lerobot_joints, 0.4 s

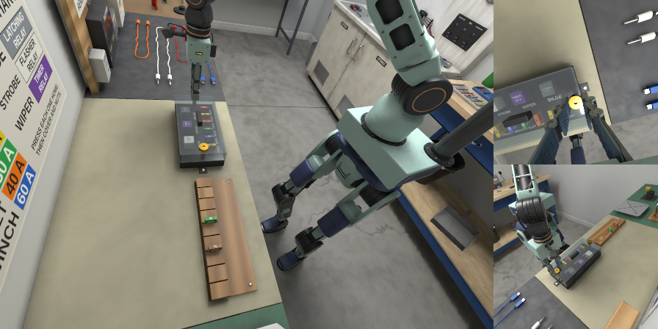R joints 25 49 -16 74 14 58 148, 528 -347 972, 1 0 -100, -20 -98 0, 24. Torso joints 419. Base. Camera 722 289 1445, -40 -50 -77, -90 38 21
{"j1.pos": 25.4, "j2.pos": 49.2, "j3.pos": -16.1, "j4.pos": 74.0, "j5.pos": 14.5, "j6.pos": 58.4, "j7.pos": 147.7, "grip.pos": 17, "t1.pos": 419.4, "forward.pos": 0.0, "left.pos": 0.0, "turn_left.pos": 0.0}

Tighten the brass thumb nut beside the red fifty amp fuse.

{"j1.pos": 25.6, "j2.pos": 49.1, "j3.pos": -16.0, "j4.pos": 74.1, "j5.pos": 14.4, "j6.pos": 58.4, "j7.pos": 147.4, "grip.pos": 28, "t1.pos": 419.4, "forward.pos": -0.1, "left.pos": 0.1, "turn_left.pos": 0.0}
